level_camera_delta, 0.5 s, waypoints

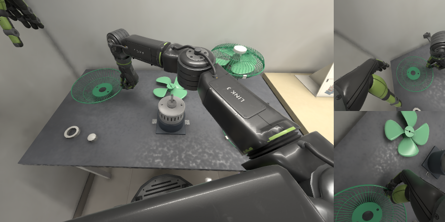R -217 407 467, -67 75 2, 75 67 -2, 0, tips 15 41 124, 24 50 126, 6 52 124, -10 41 57, -22 41 52. L -367 130 358, 0 100 0, 22 0 -97, 96, tips 15 12 123, 21 -106 124, 4 -106 125, -13 -107 122, -28 -104 102. Base. Camera 481, 0 80 60, 100 0 0

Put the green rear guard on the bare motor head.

R550458485500492501501t509548465i491473484m497477485r499501499l500501499 L500500500
